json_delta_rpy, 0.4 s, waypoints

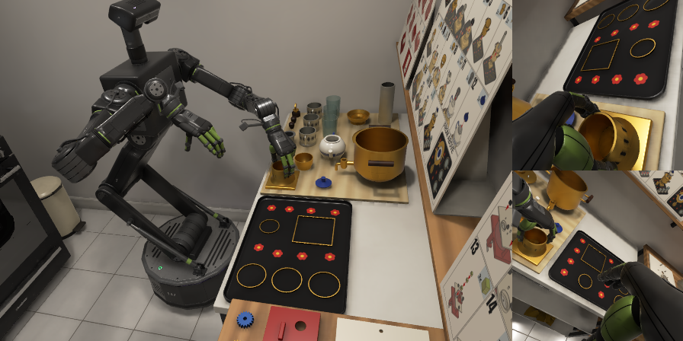R 388 -301 258, 0 0 -100, 100 0 0, 96, tips 15 -12 123, 21 106 124, 4 106 125, -13 107 122, -28 104 102. L 567 -105 69, -1 0 -100, -75 67 0, 64, tips 15 -7 125, 24 -86 126, 6 -86 125, -10 -42 57, -22 -42 51. Base. Camera 902 -1164 827, -31 77 -56, 95 30 -12

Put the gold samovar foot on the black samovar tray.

{"right": {"position": {"x": -0.5, "y": 0.0, "z": 0.3}}, "left": {"position": {"x": -14.7, "y": -26.7, "z": 27.6}, "rotation": {"roll": 0.1, "pitch": 0.1, "yaw": 2.9}, "grip": 0.52, "thumb": {"thumb_x": 1.9, "thumb_y": -35.8, "thumb_z": -6.7}, "index": {"index_x": -1.4, "index_y": 17.5, "index_z": -1.7}, "middle": {"middle_x": -0.2, "middle_y": 18.7, "middle_z": -3.9}, "ring": {"ring_x": -0.1, "ring_y": -0.6, "ring_z": -0.5}, "little": {"little_x": 0.4, "little_y": -0.1, "little_z": -0.2}}}
